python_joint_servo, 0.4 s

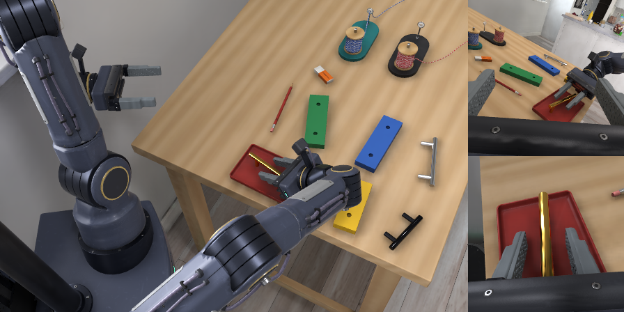R joints -32 81 -3 50 44 76 64, 420 270 33, -57 62 -53, 74 67 0, 42. L joints 52 -4 -65 137 63 104 33, 183 399 225, 100 -6 -7, -4 -97 22, 110. Torso joints 486. Camera 367 -342 977, -3 57 -82, 99 -9 -9
right.servo_j([-0.565, 1.419, -0.045, 0.872, 0.773, 1.318, 1.119])
right.gripper.move(0.042)
left.servo_j([0.899, -0.071, -1.143, 2.399, 1.097, 1.807, 0.584])
left.gripper.move(0.110)
torso.move(0.486)

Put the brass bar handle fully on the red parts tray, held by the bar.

right.servo_j([-0.549, 1.347, -0.053, 0.848, 0.754, 1.402, 1.173])
right.gripper.move(0.066)
